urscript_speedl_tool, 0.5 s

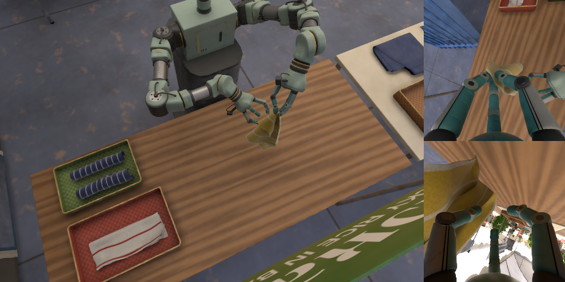R 232 999 526, 77 55 -34, 40 0 92, 53, tips 0 -35 147, 30 17 147, -30 17 146. L 246 772 427, -27 77 -58, -91 0 42, 0, tips 0 9 148, 4 -6 149, -6 -5 148. Base. Camera 1203, 0 93 37, 100 -1 0

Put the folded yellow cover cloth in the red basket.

speedl(in_tool([0.001, 0.000, 0.054, 0.00, -0.02, 0.00]), a=5) # right
rq_move(160) # right
set_thumb([0.000, 0.000, 0.000]) # right
set_index([0.000, 0.000, 0.000]) # right
set_middle([0.000, 0.000, 0.000]) # right
speedl(in_tool([0.000, 0.000, 0.000, 0.00, 0.00, 0.00]), a=5) # left
rq_move(214) # left
set_thumb([0.000, 0.000, 0.000]) # left
set_index([0.000, 0.000, 0.000]) # left
set_middle([0.000, 0.000, 0.000]) # left
set_base([0.000, 0.000, 0.000])
